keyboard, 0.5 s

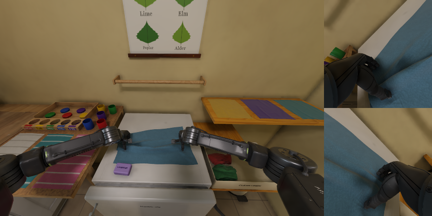R 118 540 422, 1 100 4, 0 -4 100, 72, tips 13 -8 103, 18 76 106, 3 77 106, -10 76 103, -23 75 91. L -212 541 421, 0 100 3, 0 3 -100, 68, tips 14 4 104, 18 -76 106, 3 -76 105, -11 -76 102, -23 -78 91. Base. Head 0 34. Camera 663, 0 57 82, 100 0 0

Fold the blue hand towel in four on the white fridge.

R> x11 thumb -1 10 1 L> x9 thumb 0 -3 0 index 0 0 1 middle 0 0 -1 ring 0 -1 0 little 0 2 1
